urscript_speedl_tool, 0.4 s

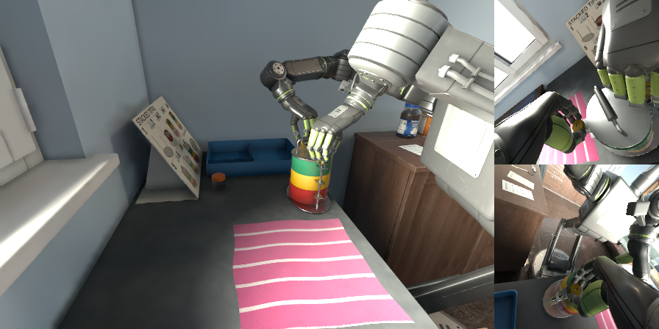R 179 248 750, 3 100 -1, 83 -3 -55, 18, tips 15 32 123, 22 65 125, 3 67 125, -13 62 121, -28 64 109. L 201 248 601, -3 100 -2, 97 3 23, 18, tips 17 -32 123, 21 -64 125, 3 -65 125, -13 -61 121, -28 -63 109. Base. Camera 420, 0 41 91, 100 1 0

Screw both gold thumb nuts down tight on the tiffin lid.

speedl(in_tool([0.002, 0.003, 0.000, 0.00, -0.03, 0.84]), a=5) # right
rq_move(246) # right
set_thumb([0.000, 0.000, 0.000]) # right
set_index([0.000, 0.000, 0.000]) # right
set_middle([0.000, 0.000, 0.000]) # right
set_ring([0.000, 0.000, 0.000]) # right
set_little([0.000, 0.000, 0.000]) # right
speedl(in_tool([-0.002, 0.002, 0.000, 0.00, 0.01, 0.63]), a=5) # left
rq_move(246) # left
set_thumb([-0.004, 0.002, 0.002]) # left
set_index([0.000, 0.000, 0.000]) # left
set_middle([0.000, 0.000, 0.000]) # left
set_ring([0.000, 0.000, 0.000]) # left
set_little([0.000, 0.000, 0.000]) # left
set_base([0.000, 0.000, 0.000])
